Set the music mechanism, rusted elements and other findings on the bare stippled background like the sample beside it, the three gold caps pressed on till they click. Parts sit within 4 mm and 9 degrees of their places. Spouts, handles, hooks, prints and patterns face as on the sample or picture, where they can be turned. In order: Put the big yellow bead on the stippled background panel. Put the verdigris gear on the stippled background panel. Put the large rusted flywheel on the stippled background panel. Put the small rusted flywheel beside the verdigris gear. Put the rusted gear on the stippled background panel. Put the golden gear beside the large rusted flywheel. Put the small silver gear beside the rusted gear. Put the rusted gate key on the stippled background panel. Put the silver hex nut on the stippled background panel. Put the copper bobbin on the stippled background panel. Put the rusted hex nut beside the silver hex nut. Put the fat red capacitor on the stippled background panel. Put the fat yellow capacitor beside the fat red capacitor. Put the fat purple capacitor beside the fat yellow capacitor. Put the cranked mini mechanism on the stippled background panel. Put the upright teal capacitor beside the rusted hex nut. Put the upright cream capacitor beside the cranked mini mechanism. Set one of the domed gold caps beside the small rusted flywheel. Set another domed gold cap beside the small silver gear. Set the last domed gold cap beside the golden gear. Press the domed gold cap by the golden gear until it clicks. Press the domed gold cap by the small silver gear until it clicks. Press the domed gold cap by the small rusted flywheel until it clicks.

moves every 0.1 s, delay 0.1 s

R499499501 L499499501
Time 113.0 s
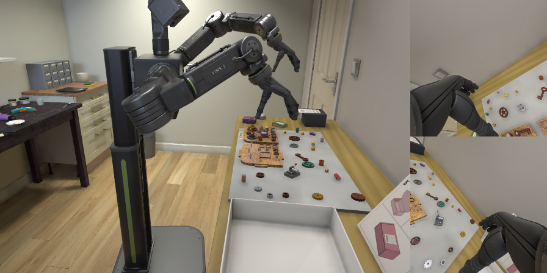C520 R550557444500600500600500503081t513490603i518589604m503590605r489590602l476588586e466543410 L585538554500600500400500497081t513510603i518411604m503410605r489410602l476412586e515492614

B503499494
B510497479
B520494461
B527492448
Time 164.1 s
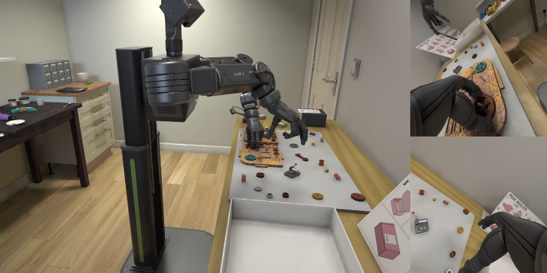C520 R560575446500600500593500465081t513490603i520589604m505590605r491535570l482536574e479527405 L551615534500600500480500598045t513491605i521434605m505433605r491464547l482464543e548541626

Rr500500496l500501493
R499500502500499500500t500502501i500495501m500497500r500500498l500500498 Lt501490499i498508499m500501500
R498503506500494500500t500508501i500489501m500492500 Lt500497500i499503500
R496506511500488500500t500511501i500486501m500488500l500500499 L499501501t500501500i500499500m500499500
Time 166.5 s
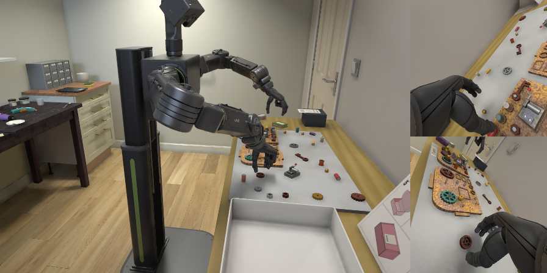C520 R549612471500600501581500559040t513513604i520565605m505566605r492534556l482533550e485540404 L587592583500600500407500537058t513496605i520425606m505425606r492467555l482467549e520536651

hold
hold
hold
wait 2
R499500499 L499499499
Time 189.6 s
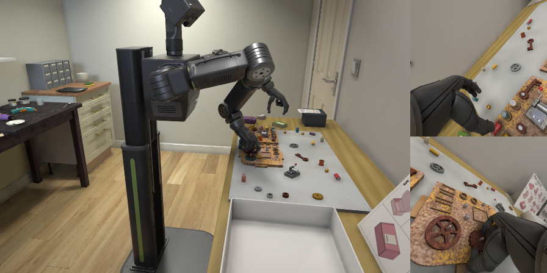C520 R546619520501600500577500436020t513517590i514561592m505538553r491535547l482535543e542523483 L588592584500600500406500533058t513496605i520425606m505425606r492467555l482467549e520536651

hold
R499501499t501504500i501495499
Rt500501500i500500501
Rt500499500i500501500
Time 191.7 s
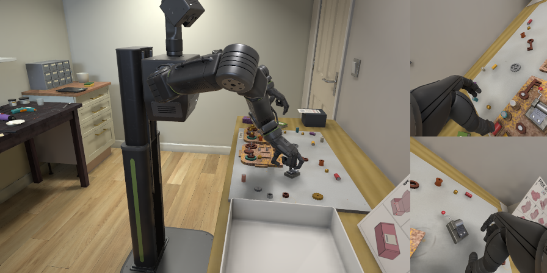C520 R572611463499600501587501451030t513510591i513569591m505536562r492534555l482534549e514526420 L588592584500600500406500533058t513496605i520425606m505425606r492467555l482467549e520536651

R527505442499495499500l501499500e469536472
R525507446500495499500e475533480
R521507454500495499500e484523488
R516507465500495499500
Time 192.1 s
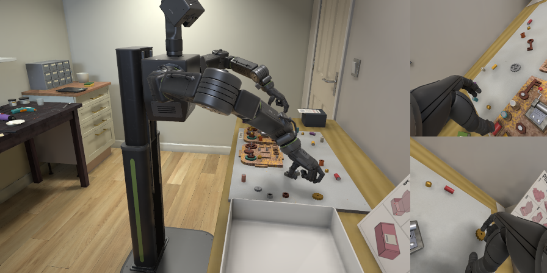C520 R581614443499600500590501456030t513510591i513569591m505536562r492534555l482533550e504537412 L588592584500600500406500533058t513496605i520425606m505425606r492467555l482467549e520536651

R510504480
hold
hold
hold
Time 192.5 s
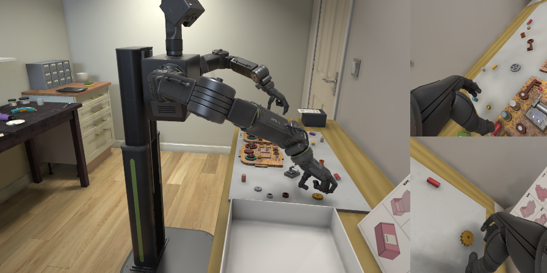C520 R585615436500600500591500459030t513510591i513569591m505536562r492534555l482533550e503538411 L588592584500600500406500533058t513496605i520425606m505425606r492467555l482467549e520536651

hold
hold
R503502503
R506506505
R507511506
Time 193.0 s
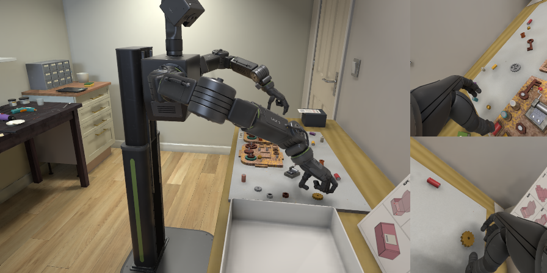C520 R586616437500600500591500459030t513510591i513569591m505536562r492534555l482533550e504538412 L588592584500600500406500533058t513496605i520425606m505425606r492467555l482467549e520536651

R506514504
R503514503
R501511501
R499508501
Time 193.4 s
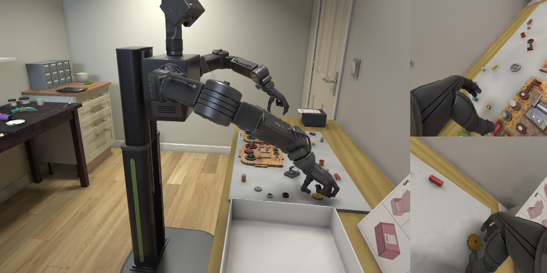C520 R587620438500600500591500459030t513510591i513569591m505536562r492534555l482533550e507540414 L588592584500600500406500533058t513496605i520425606m505425606r492467555l482467549e520536651

R499506500
hold
hold
hold
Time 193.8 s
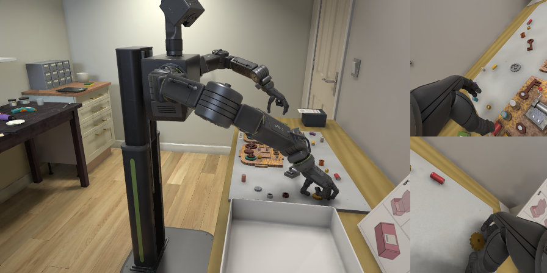C520 R587622438500600500591500459030t513510591i513569591m505536562r492534555l482533550e508542414 L588592584500600500406500533058t513496605i520425606m505425606r492467555l482467549e520536651

Rt501503500i500497500
Rt501506500i500495500
hold
Ri501495500
Ri501495500
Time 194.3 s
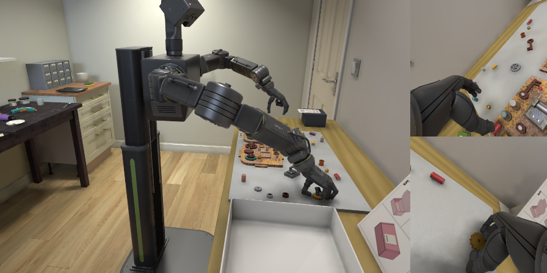C520 R588622438500600500591500459023t513515591i513565591m505536562r492534555l482533550e508542414 L588592584500600500406500533058t513496605i520425606m505425606r492467555l482467549e520536651

hold
Rt500497500i500495500
Ri500495500
hold
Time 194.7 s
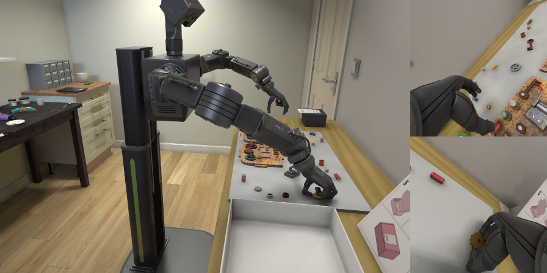C520 R588622438500600500591500459021t513514590i514559591m505536562r492534555l482533550e508542414 L588592584500600500406500533058t513496605i520425606m505425606r492467555l482467549e520536651

Ri501496500
Ri501496500
Ri501496500
Ri500496500
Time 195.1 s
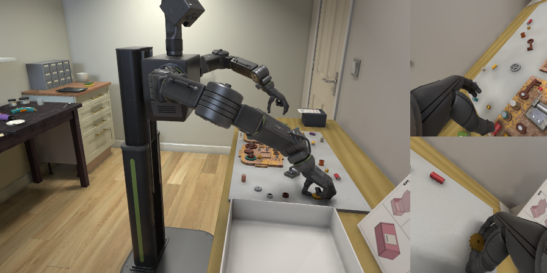C520 R588622438500600500591500459019t513514590i515555591m505536562r492534555l482533550e508542414 L588592584500600500406500533058t513496605i520425606m505425606r492467555l482467549e520536651

Rt500501500i500499500
Rt500504499i500497499m500500499r500500499
Rt501508499i501495498m500500497r500500497l500500498
R499499500i501494497
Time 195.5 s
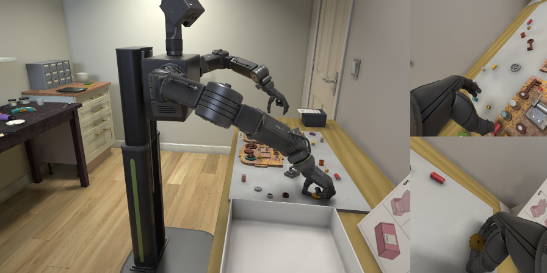C520 R587622438500600500591500459017t513516590i515555591m505536561r492534554l482533549e508542414 L588592584500600500406500533058t513496605i520425606m505425606r492467555l482467549e520536651

R499495500t500507498i501491497m500500497l501500498
R499489502500499500500m500500497r500500498l501501498
R496482508500498500500r500500498
R492476518500497500500m500500497r500500498l500500498
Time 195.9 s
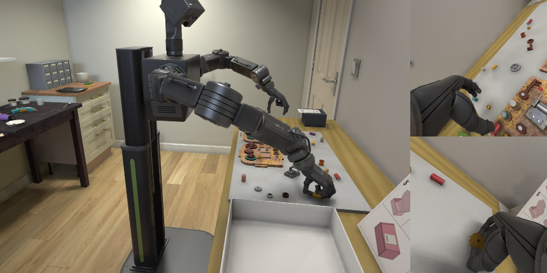C520 R587620439500600500592500460015t514518591i514556592m505537557r492534551l483533546e507541414 L588592584500600500406500533058t513496605i520425606m505425606r492467555l482467549e520536651

R486475532500497500500e501489501
R482477543500497500500m500500498r500500498l500500498e504488503
R479481553500497500500m500500498r500501498e511490508
R477485558500497500500e515492510
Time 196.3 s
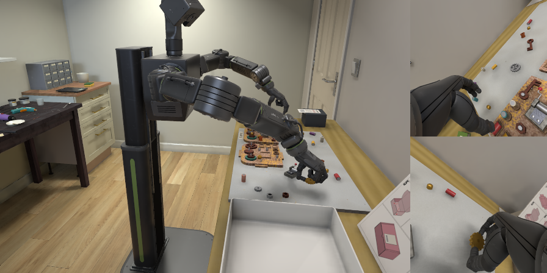C520 R582612451500600500593500463015t514519591i514556592m505537555r492534549l482533544e507537414 L588592584500600500406500533058t513496605i520425606m505425606r492467555l482467549e520536651

R475487561500497500500e520494514
R475488562500497500500m500501499r500501499l500501499e526495520
R474491563e529498523
R475493563501497501500e534492532
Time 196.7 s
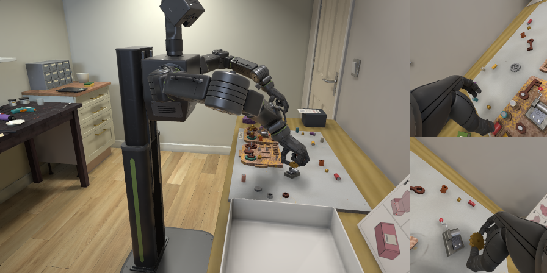C520 R575608470501600500594499466015t514519591i514556592m505537553r492535548l482534543e513535418 L588592584500600500406500533058t513496605i520425606m505425606r492467555l482467549e520536651

R474495563e538481542
R475496563501497500500r499501499l500501499e540470552
R474496562500498500500e539465562
R474497562500497500500e535464571
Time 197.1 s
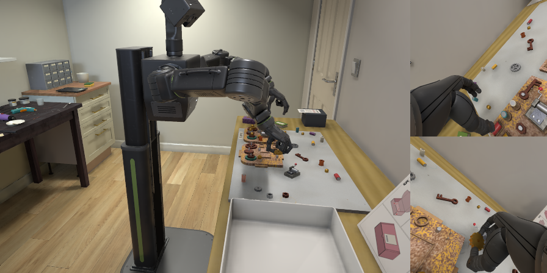C520 R566606494501600500595499469016t514519591i514556592m505538553r491536547l482535542e529527436 L588592584500600500406500533058t513496605i520425606m505425606r492467555l482467549e520536651

R474499562e530466578
R474501561500497501500e523474578
R475503560500497501500e517486573
R476505558500497500500e513497565
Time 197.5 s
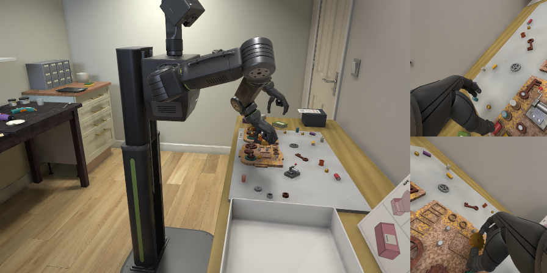C520 R559606513500600500596500471016t514519591i514556592m505538553r491536547l482535542e537519456 L588592584500600500406500533058t513496605i520425606m505425606r492467555l482467549e520536651

R478507552501497500500e510509553
R481508544501497500500e510523536
R486511532501497500500e509528520
R491512520501497500500
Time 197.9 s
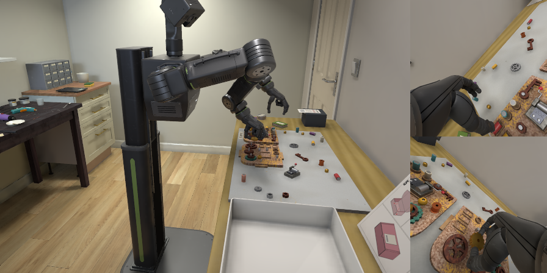C520 R552609532500600500597500475016t514519591i514556592m505538553r491536547l482535542e542523477 L588592584500600500406500533058t513496605i520425606m505425606r492467555l482467549e520536651

R495509510
Rt498505497
R498501501500499500500
hold
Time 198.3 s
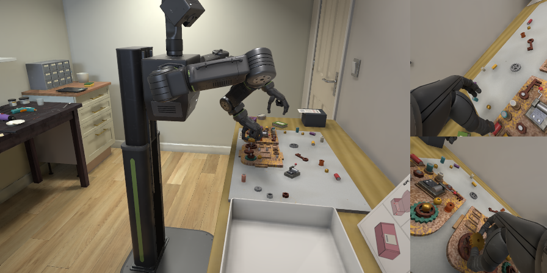C520 R551612535500600500597500477015t513519591i514556592m505538553r491536547l482535542e542526479 L588592584500600500406500533058t513496605i520425606m505425606r492467555l482467549e520536651

hold
R499500498500505500500e499496506
R500501498500509500500e499495510
R500502498
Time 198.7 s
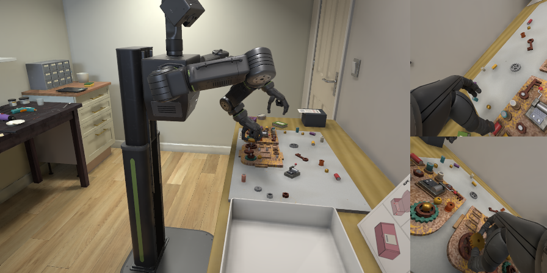C520 R551612535500600500597500475015t512519591i514556592m505538553r491536547l482535542e542526479 L588592584500600500406500533058t513496605i520425606m505425606r492467555l482467549e520536651

R499503499500505500500
R499503499
R499503499
R499503499
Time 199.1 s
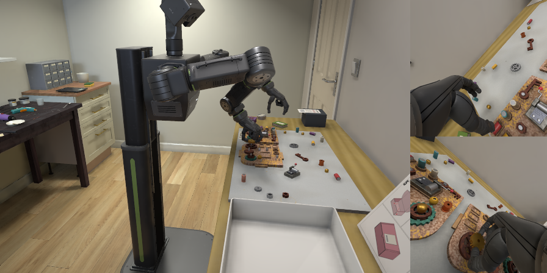C520 R551613534500600500595500469015t512519591i514556592m505538553r491536547l482535542e542526482 L588592584500600500406500533058t513496605i520425606m505425606r492467555l482467549e520536651

R499505499
R499507499
R499508499
R499507499
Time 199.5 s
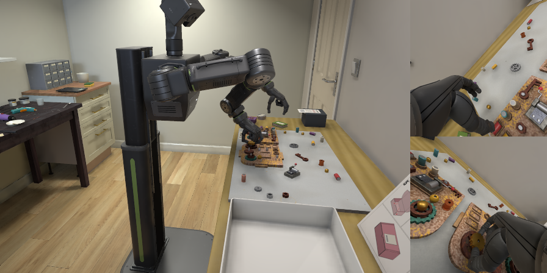C520 R551616534500600500595500469015t512519591i514556592m505538553r491536547l482535542e543528482 L588592584500600500406500533058t513496605i520425606m505425606r492467555l482467549e520536651

R499506499
hold
hold
hold
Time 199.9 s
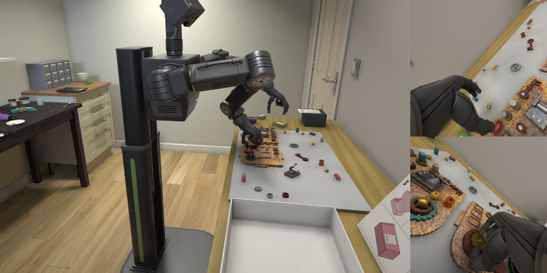C520 R551617534500600500595500469015t512519591i514556592m505538553r491536547l482535542e543529482 L588592584500600500406500533058t513496605i520425606m505425606r492467555l482467549e520536651

R499501499t500502499i501494498
R499502499t500500499i500499500
Rt500499500i500501500
R499500499t500498500i500502500
R500494498500498500500t500497500i500503500
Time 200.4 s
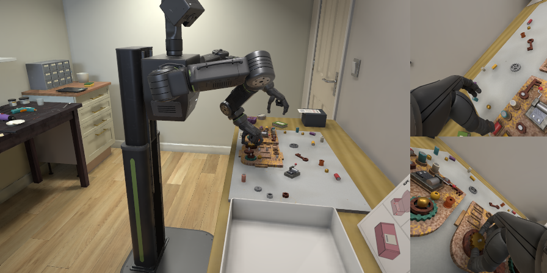C520 R551617534500600500595500469017t512518591i514557592m505538553r491536547l482535542e543529482 L588592584500600500406500533058t513496605i520425606m505425606r492467555l482467549e520536651

R501486494500496500500t499497500i499503501
R507481482500493500500t499494500i499508500m500499503r500500502l500499503
R514481467500492500500t500497500i499506500m500499506r500499503l500499502
R520486452500491500500t502500499m500499506r500498506l501498505
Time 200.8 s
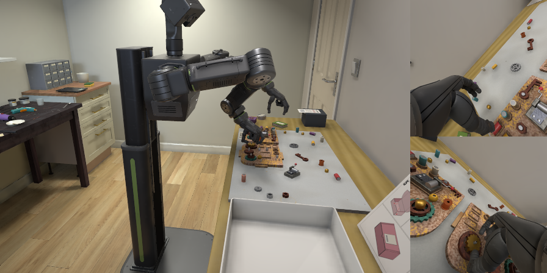C520 R553613531500600500597500474025t511513591i513563592m505537555r491536548l481535544e542524475 L588592584500600500406500533058t513496605i520425606m505425606r492467555l482467549e520536651

R522490442500491500500m500500505l500499502
R520494437500491500500m500500504r500500503l501498503
R516496435500491500500r500500502l501499502
R511498434500492500500e468505424
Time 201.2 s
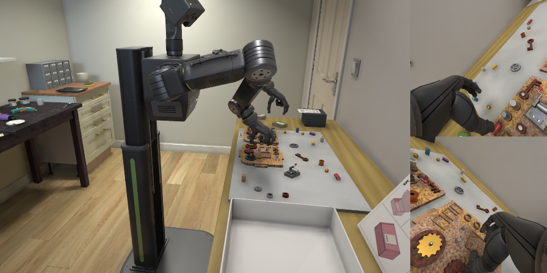C520 R560610512500600500599500485024t513514590i513565592m505536561r491534553l482532547e536519453 L588592584500600500406500533058t513496605i520425606m505425606r492467555l482467549e520536651

R505500433500492500500r500500502l500500501e459519418
R498501432500493500500l500500501e448530415
R491502432500493499500e437533419
R485503433500493499500e427537428
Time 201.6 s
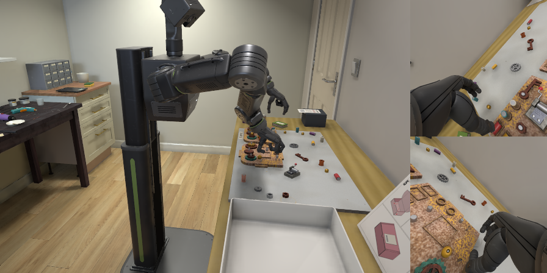C520 R562610492500600501600501493024t513514590i513565592m505536562r491534555l482532549e525524432 L588592584500600500406500533058t513496605i520425606m505425606r492467555l482467549e520536651

R479505435500493499500l500501501e418535437
R474506437500492500500e411535449
R470506439500492500500e407532461
R468507442499492500500e408527475
